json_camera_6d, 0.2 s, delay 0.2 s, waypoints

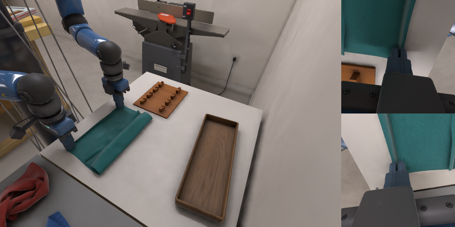R -336 102 579, -4 73 68, 86 37 -34, 2. L -215 -41 738, -4 73 68, -86 -37 34, 2. Base. Camera 1323, 4 -73 -69
{"right": {"position": [-0.336, 0.102, 0.579], "rotation": [0.503, -0.575, 0.646, 0.864, 0.368, -0.344], "gripper": 0.002}, "left": {"position": [-0.215, -0.041, 0.738], "rotation": [-0.501, 0.574, -0.648, -0.865, -0.369, 0.341], "gripper": 0.002}, "base": [0.000, 0.000, 0.000]}

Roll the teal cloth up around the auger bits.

{"right": {"position": [-0.300, 0.084, 0.533], "rotation": [0.503, -0.574, 0.646, 0.863, 0.368, -0.345], "gripper": 0.000}, "left": {"position": [-0.178, -0.060, 0.694], "rotation": [-0.501, 0.574, -0.647, -0.864, -0.367, 0.344], "gripper": 0.000}, "base": [0.000, 0.000, 0.000]}
